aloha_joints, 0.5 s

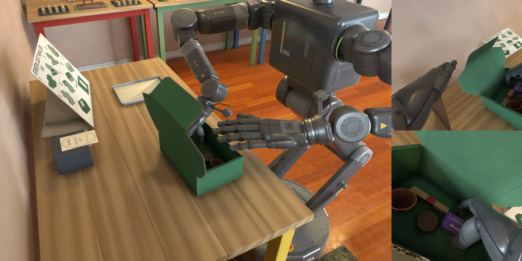R joints 89 20 -116 107 36 -68 103, 456 -22 797, 0 0 -100, 100 9 0, 62, tips 15 8 125, 24 85 126, 6 85 125, -10 40 66, -22 39 59. L joints 63 93 -71 129 62 -11 36, 432 268 1006, 40 -40 -82, -80 30 -53, 29, tips 56 -104 74, 26 -143 97, 4 -153 102, -18 -145 98, -40 -123 85. Torso joints 279. Base. Camera 783 714 1463, -35 -73 -59, -90 43 -1
[1.096, 1.624, -1.243, 2.251, 1.077, -0.194, 0.628, 0.31, 0.056, -0.104, 0.074, 0.026, -0.143, 0.097, 0.004, -0.153, 0.102, -0.018, -0.145, 0.098, -0.040, -0.123, 0.085, 1.545, 0.351, -2.030, 1.865, 0.632, -1.181, 1.791, 0.64, 0.015, 0.008, 0.125, 0.024, 0.085, 0.126, 0.006, 0.085, 0.125, -0.010, 0.040, 0.066, -0.022, 0.039, 0.059, 0.279, 0.000, 0.000, 0.000]

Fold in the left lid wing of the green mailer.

[1.085, 1.582, -1.159, 2.040, 2.007, -0.440, -0.204, 0.31, 0.056, -0.104, 0.074, 0.027, -0.143, 0.097, 0.004, -0.153, 0.102, -0.017, -0.145, 0.097, -0.040, -0.123, 0.084, 1.529, 0.348, -2.039, 1.854, 0.621, -1.173, 1.797, 0.66, 0.018, 0.010, 0.125, 0.024, 0.086, 0.125, 0.007, 0.091, 0.126, -0.010, 0.040, 0.066, -0.021, 0.039, 0.059, 0.278, 0.000, 0.000, 0.000]
